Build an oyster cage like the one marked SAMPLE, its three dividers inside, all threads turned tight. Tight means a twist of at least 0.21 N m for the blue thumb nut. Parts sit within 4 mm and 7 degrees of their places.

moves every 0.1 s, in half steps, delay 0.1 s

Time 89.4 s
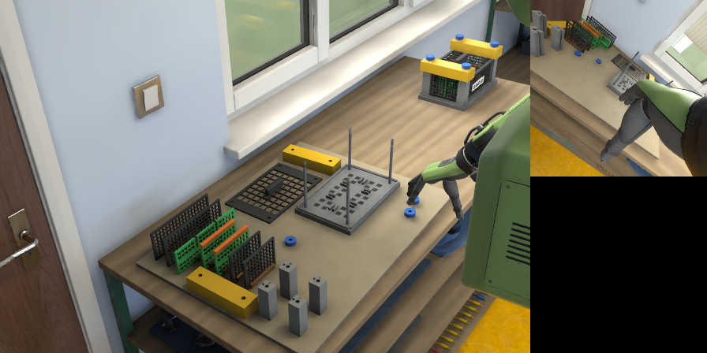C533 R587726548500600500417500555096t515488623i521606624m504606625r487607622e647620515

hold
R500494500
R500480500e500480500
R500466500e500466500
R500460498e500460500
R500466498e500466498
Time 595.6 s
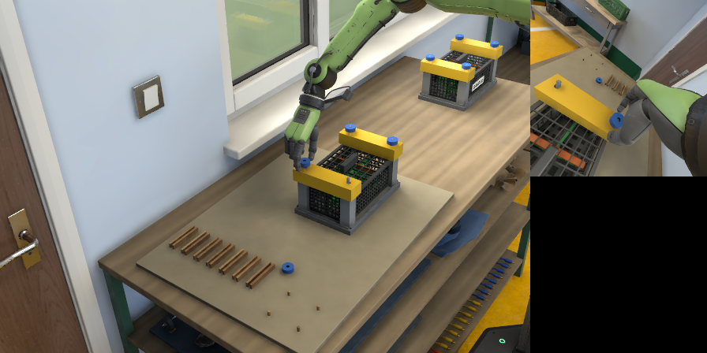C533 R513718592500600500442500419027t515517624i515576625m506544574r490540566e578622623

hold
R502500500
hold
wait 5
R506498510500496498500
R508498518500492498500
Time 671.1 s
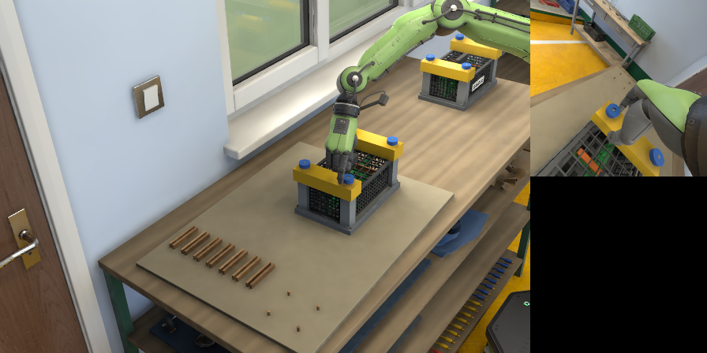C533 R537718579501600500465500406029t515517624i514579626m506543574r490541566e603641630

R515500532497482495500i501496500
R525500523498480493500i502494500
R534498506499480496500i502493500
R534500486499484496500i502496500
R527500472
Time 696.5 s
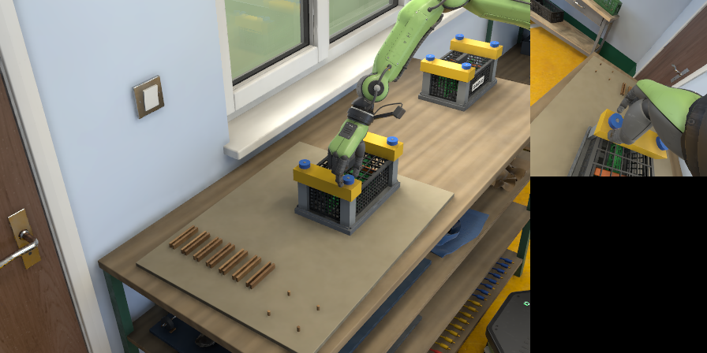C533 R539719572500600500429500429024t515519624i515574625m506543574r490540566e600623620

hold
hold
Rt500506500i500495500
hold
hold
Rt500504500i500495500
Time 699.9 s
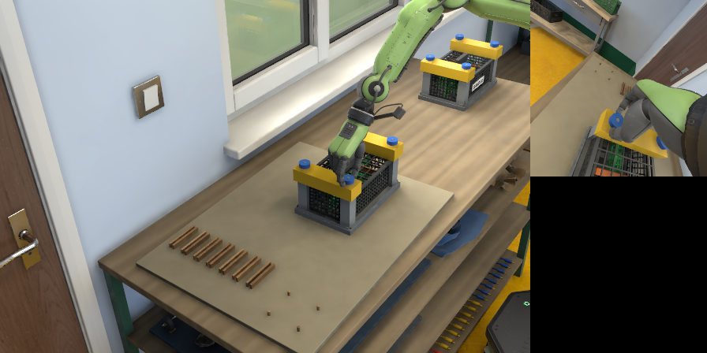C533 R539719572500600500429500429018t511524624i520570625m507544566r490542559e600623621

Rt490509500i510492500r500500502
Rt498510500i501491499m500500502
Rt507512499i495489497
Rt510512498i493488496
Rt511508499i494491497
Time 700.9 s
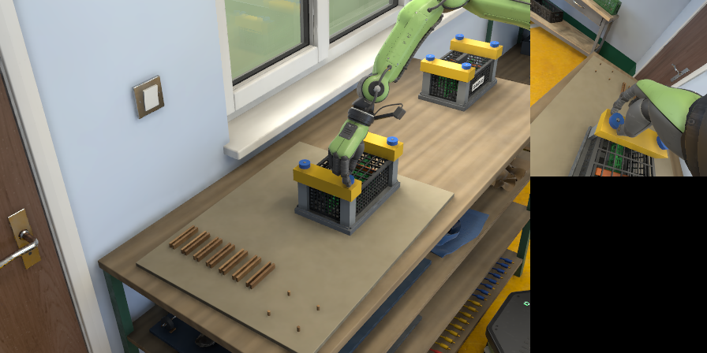C533 R539719572500600500430500429005t501533624i526561625m507544570r490542562e601623621

Rt515509497i493491496
Rt516510498
Rt515511498i496489497
Rt511497501i496502500
Rt510494501i497505500
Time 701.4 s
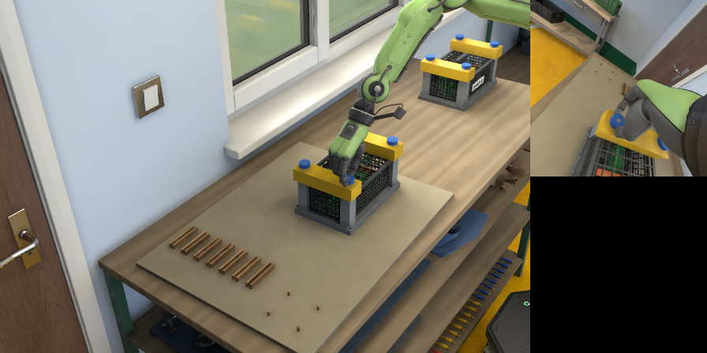C533 R539719572500600500430500429011t506529624i517565625m507544570r490542562e601623621

hold
Rt498498500i504502500
Rt489501500i510499500
Rt485506500i515495500
Rt487508500i513493500
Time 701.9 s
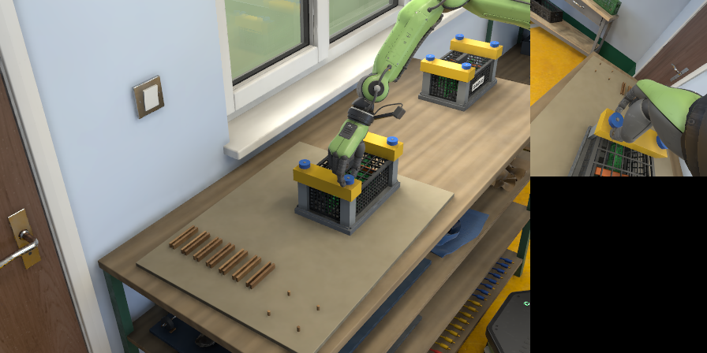C533 R539719572500600500429500429017t507524625i523569625m507544570r490542562e600623621

Rt495509499i505491499
Rt504511499i497489498
Rt509513499i493487497
Rt511508500
Rt511508500i494491497
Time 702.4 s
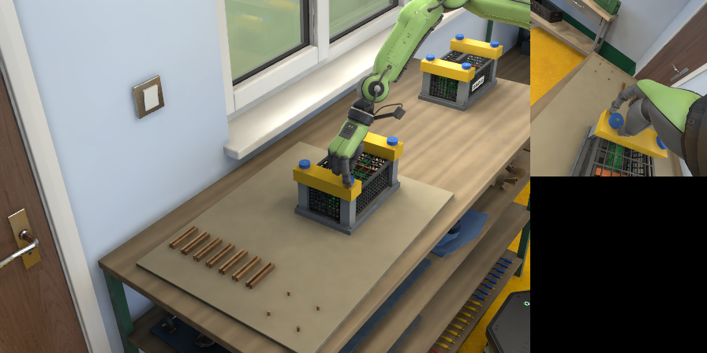C533 R539719572500600500429500429004t501533625i530560625m507544570r490542562e600623621

Rt511508499
Rt512508498i493491496
Rt513508498i493491496
Rt514509497i493491496
Rt514510497i493491496
Rt515511497i494490496
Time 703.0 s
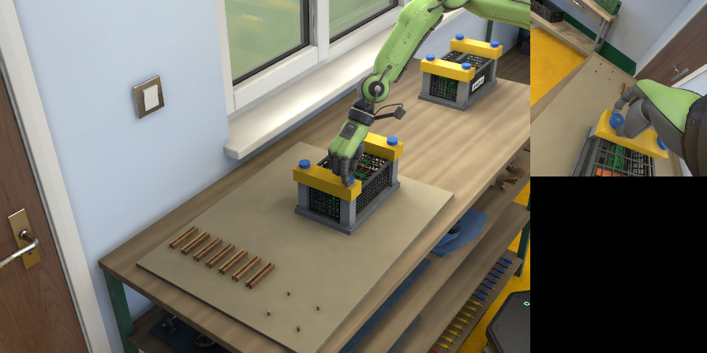C533 R539719572500600500430500429008t504531624i523563625m507544570r490542562e600623621

Ri495489496
Rt511511497
Rt509506499i499494498
Rt508498500i499502500
Rt508495501i499505500
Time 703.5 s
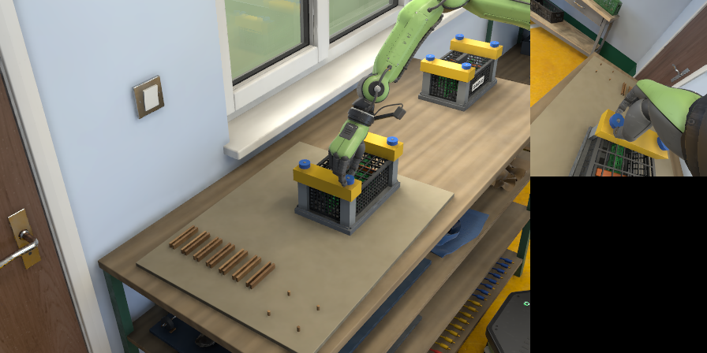C533 R539719572500600500430500429012t508528624i516565625m507544570r490542562e600623621

hold
hold
hold
hold
hold
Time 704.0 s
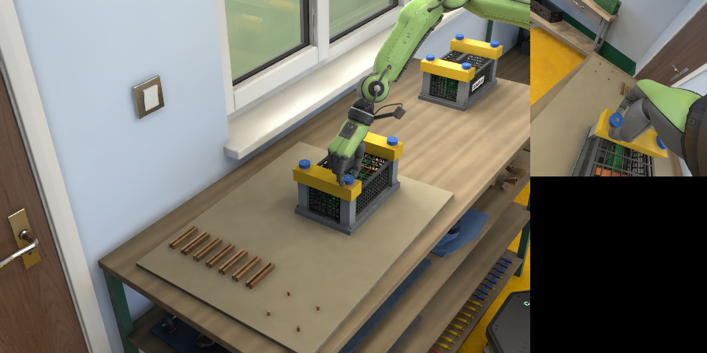C533 R539719572500600500429500429018t515524625i515570625m507544570r490542562e600623621

Rm500499503r500499502
Rm500499504r500498504
Rt500499500i500501501
Rt500496499i500504500r500500502
Rt500496500
Rt500497500
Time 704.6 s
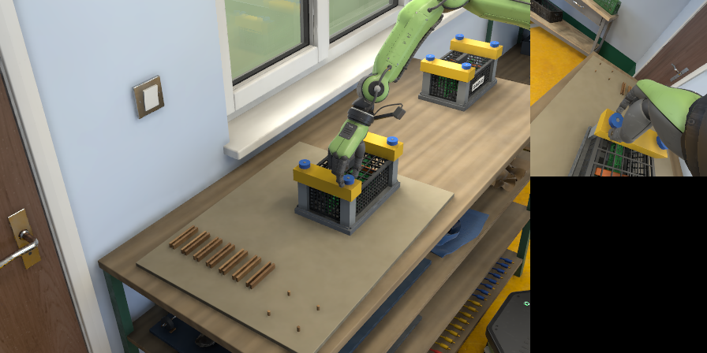C533 R539719572500600500429500429023t515521624i515573625m507543574r490540566e600623621

hold
hold
R500488498500494500500
R499474496500486500500
R499458498500480500500
R499448498500474498500
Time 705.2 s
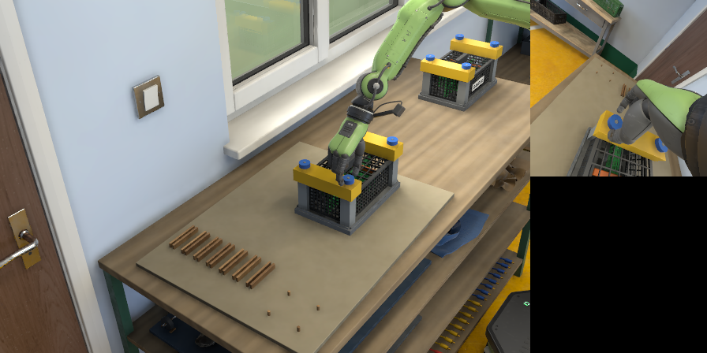C533 R539716572500600500434500425024t515519624i515574625m507543574r490540566e601622622

R499442498500472500500
R500442498500472500500
R501448502500474500500
R503452503500476500500
R503462503500482500500
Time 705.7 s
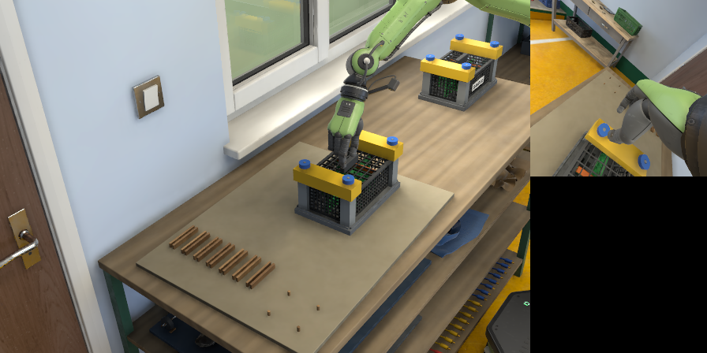C533 R539702572500600500454500411024t515519624i515574625m507543574r490540566e603618625

R501472502500488500500
R501486502500494500500
hold
hold
hold
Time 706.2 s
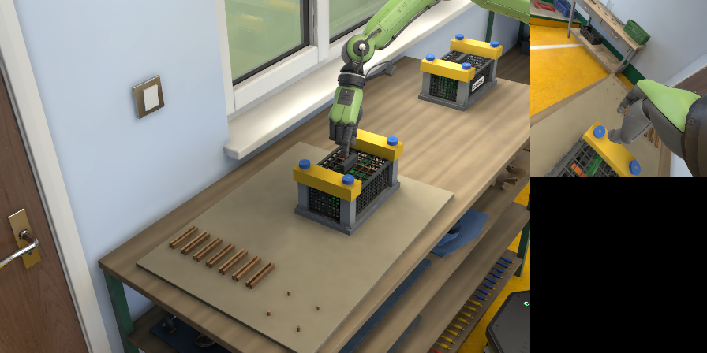C533 R539697572500600500461500408024t515519624i515574625m507543574r490540566e603617626

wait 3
R500504500
R500514500e500514500
R500530498e500530500
R500546498e500544500
R498556500e500548500
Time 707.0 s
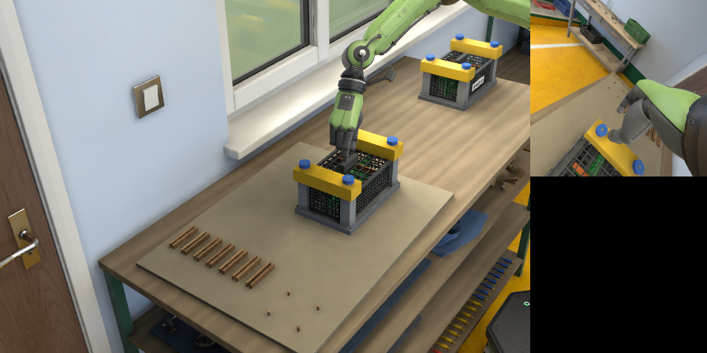C533 R539703572500600500461500408024t515519624i515574625m507543574r490540566e603622626

R500556500e500548500
R500548500e500546500
R500544498e500544500
R499544498e500544500
R499538498e502544500
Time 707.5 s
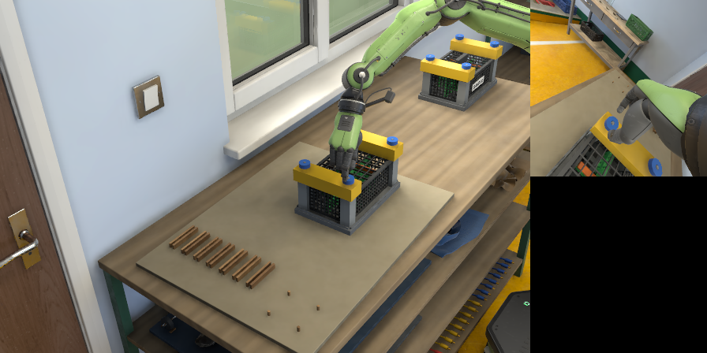C533 R539716572500600500460500408024t515519624i515574625m507543574r490540566e603635626

R498524500e501532502
R500508500
hold
hold
hold
